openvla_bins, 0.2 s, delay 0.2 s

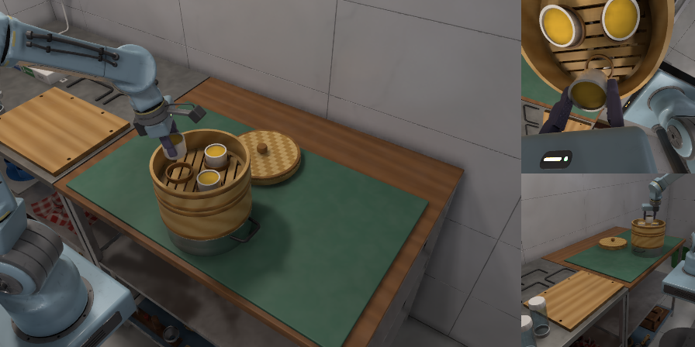R -186 -50 947, 25 71 66, 2 68 -74, 49. Camera 865, -3 -73 -68

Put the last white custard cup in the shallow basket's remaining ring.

129 143 142 129 128 129 138
